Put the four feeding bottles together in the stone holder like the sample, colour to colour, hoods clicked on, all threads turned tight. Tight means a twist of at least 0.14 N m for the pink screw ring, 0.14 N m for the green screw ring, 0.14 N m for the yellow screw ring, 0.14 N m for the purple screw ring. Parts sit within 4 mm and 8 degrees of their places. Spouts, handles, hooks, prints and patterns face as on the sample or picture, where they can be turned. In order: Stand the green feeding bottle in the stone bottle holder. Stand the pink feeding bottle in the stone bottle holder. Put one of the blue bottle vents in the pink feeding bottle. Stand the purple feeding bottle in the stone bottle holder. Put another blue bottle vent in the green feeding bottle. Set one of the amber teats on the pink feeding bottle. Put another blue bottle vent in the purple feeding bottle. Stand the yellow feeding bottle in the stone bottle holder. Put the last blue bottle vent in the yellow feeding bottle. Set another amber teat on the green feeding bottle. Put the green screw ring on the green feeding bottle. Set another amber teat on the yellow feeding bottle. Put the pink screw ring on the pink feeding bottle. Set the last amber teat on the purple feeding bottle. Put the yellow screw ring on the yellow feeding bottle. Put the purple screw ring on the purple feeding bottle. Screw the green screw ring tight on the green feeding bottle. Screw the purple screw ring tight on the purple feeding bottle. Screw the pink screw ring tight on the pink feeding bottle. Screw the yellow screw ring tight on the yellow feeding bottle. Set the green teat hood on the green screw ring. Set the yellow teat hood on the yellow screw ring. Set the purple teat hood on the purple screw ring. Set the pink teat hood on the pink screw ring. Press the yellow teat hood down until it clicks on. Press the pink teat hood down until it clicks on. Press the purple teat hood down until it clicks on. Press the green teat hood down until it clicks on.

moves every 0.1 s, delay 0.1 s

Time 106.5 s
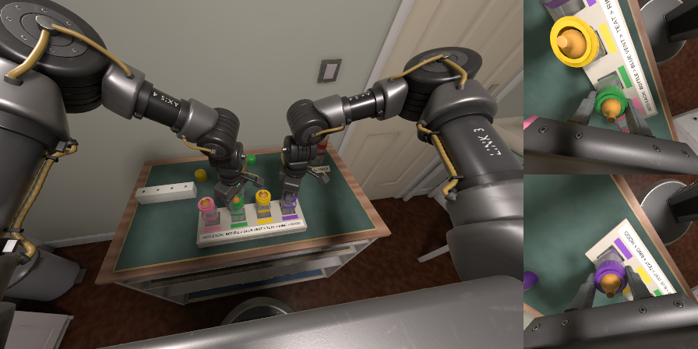C548 R525629339500600500453500411050e580535338 L478628331500600500435500424050e434518314

R500500500500552500500 L500500500500551500500
R500500500500543500500 L501500500501543500500
R500500500500527500500 L500500500501527500500
R500500500500512500500
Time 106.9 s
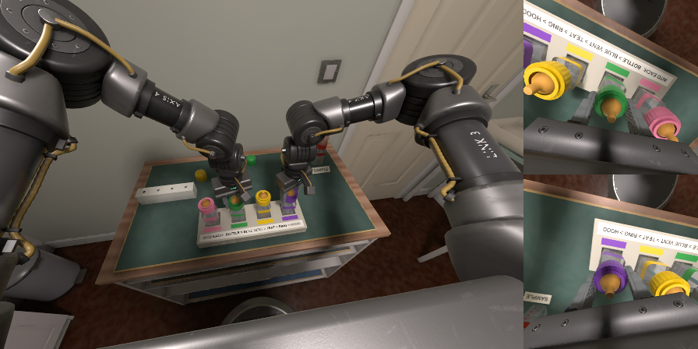C548 R525629339500600500413500451050e580537338 L478629331499600500404499472050e437515313

hold
L500500501500500500500
hold
hold
